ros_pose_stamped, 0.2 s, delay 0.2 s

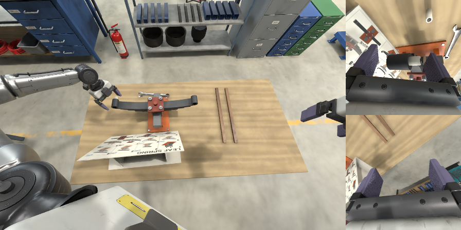R 530 -330 1237, 0 0 -100, 0 -100 0, 94. L 347 471 1002, -9 -33 -94, 100 -3 -8, 92. Base. Camera 211 26 1596, 33 17 -93, 46 -89 0
right_pose: {position: {x: 0.5297, y: -0.3302, z: 1.2368}, orientation: {x: -1.000, y: 0.000, z: 0.000, w: 0.000}}
right_gripper: {position: 0.0940}
left_pose: {position: {x: 0.3475, y: 0.4706, z: 1.0020}, orientation: {x: 0.701, y: 0.692, z: -0.148, w: 0.087}}
left_gripper: {position: 0.0923}
base: {forward: 0.0000, left: 0.0000, turn_left: 0.000}

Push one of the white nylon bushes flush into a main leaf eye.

right_pose: {position: {x: 0.5299, y: -0.3303, z: 1.2369}, orientation: {x: -1.000, y: 0.000, z: 0.000, w: 0.000}}
left_pose: {position: {x: 0.3444, y: 0.4511, z: 0.9973}, orientation: {x: 0.515, y: 0.840, z: -0.092, w: 0.144}}
base: {forward: 0.0000, left: -0.0001, turn_left: 0.000}
